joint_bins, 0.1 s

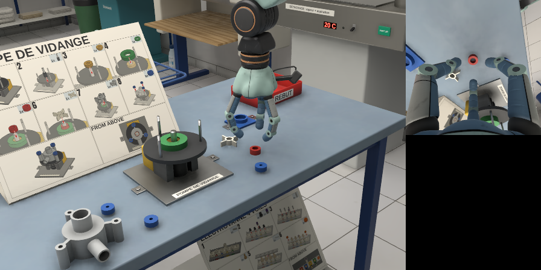R joints -12 26 112 -2 35 -106, 431 96 58, 0 1 -100, -49 87 1, 52, tips 0 -34 147, 29 17 147, -29 17 147. Torso joints 274. Base. Camera -247 751 514, 72 -54 -44, -62 -78 -5

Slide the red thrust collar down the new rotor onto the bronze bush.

128 129 128 128 127 128 94 128 128 128 128 128 128 128 128 128 128 128 128 128
